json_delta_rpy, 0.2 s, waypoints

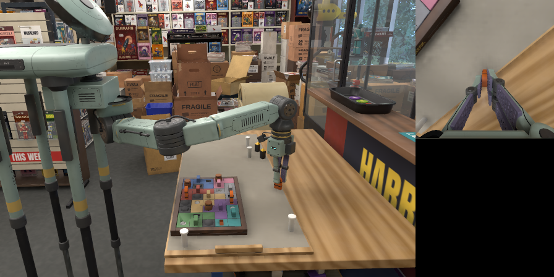R 805 -161 53, 0 0 -100, 68 74 0, 9. Base. Camera 565 -1132 550, 0 94 -34, 100 -1 -2

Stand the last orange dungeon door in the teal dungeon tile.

{"arm": {"position": {"x": -2.4, "y": -2.6, "z": 17.0}, "rotation": {"roll": 0.0, "pitch": 0.0, "yaw": -0.5}, "grip": 0.00}, "base": {"forward": -0.2, "left": -0.3, "turn_left": 0.0}}
